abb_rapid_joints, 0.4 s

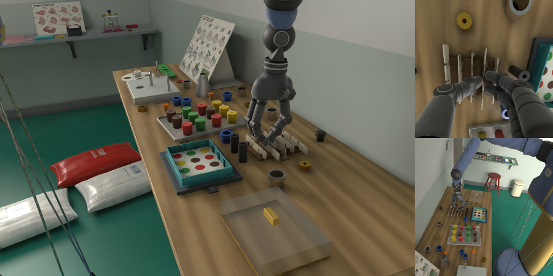R joints 94 46 -130 99 -54 1 -21, 693 -365 51, -8 2 -100, -95 29 8, 4, tips 0 -14 177, 15 12 178, -15 12 178. Torso joints 885. Camera 92 -931 460, 52 73 -45, 80 -60 -4
MoveAbsJ [93.8,45.6,-130.4,99.0,-54.0,1.0,-21.4], vmax, fine, tool0;
g_MoveTo 3.8;
Set_thumb [0.0,-14.0,176.7];
Set_index [15.2,12.4,178.1];
Set_middle [-15.2,12.4,178.1];
Set_torso [885.0];

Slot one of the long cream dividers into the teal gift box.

MoveAbsJ [90.2,46.5,-126.0,98.0,-56.3,-0.9,-22.8], vmax, fine, tool0;
g_MoveTo 3.9;
Set_thumb [0.0,-14.5,176.7];
Set_index [15.2,12.5,178.5];
Set_middle [-15.2,12.5,178.5];
Set_torso [883.8];
